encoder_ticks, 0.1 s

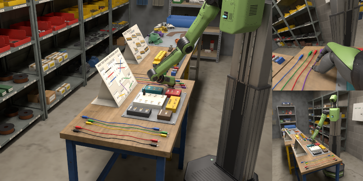R joints 15 20 32 -105 -141, 181 -432 836, -48 -59 -65, -79 62 2, 7, tips 15 31 124, 16 63 126, 6 43 75, -10 40 66. Torso joints 908. Base. Camera 1397 1280 1676, -44 -80 -40, -88 48 1
2217,2276,2410,852,445,7,15,31,124,16,63,126,6,43,75,-10,40,66,908,0,0,2048

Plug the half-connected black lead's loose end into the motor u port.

2206,2277,2424,869,444,7,15,31,124,16,63,126,6,43,75,-10,40,66,908,0,0,2048
